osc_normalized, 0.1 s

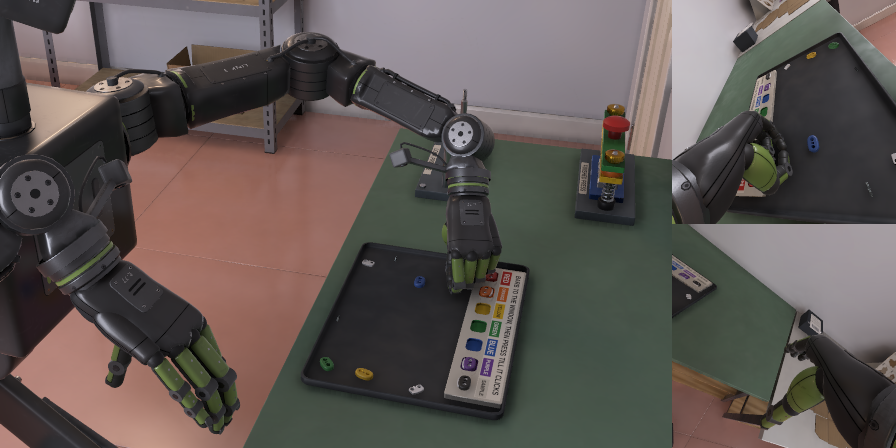R 384 -273 211, 0 0 -100, 100 0 0, 96, tips 15 -12 123, 21 106 124, 4 106 125, -13 107 122, -28 104 102. L 538 272 1, -6 -6 -100, -40 92 -3, 0, tips 17 -40 106, 19 -53 108, 6 -44 68, -10 -41 61, -21 -40 55. Base. Camera 745 -843 789, -28 81 -52, 94 33 0

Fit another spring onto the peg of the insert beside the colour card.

[0.000, 0.000, 0.000, 0.000, 0.000, 0.000, -1.00, 0.000, 0.000, 0.000, 0.000, 0.000, 0.000, 0.000, 0.000, 0.000, 0.000, 0.000, 0.000, 0.000, 0.000, 0.000, -0.005, 0.010, -0.003, 0.001, 0.001, -0.085, 0.99, 0.000, 0.000, 0.000, 0.000, 0.000, 0.000, 0.000, 0.000, 0.000, 0.000, 0.000, 0.000, 0.000, 0.000, 0.000, 0.000, 0.000, 0.000]
